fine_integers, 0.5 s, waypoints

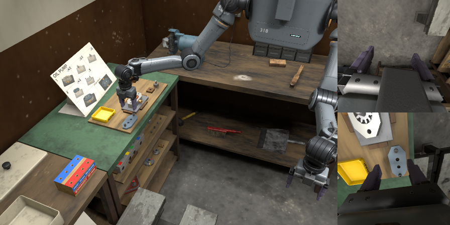R 434 -643 108, 1 0 -100, -14 99 0, 63. L 580 276 162, 0 0 -100, 0 -100 0, 94. Base. Camera 1337 219 1044, -65 -43 -63, -52 85 -5
43379,-64272,10802,-2174,31239,-67,6339,57963,27618,16241,31413,0,8,9400,0,0,0

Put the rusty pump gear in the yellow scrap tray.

31084,-69696,10750,-2184,31379,-37,2639,57894,27599,16210,31416,-1,1,9400,9,2,1
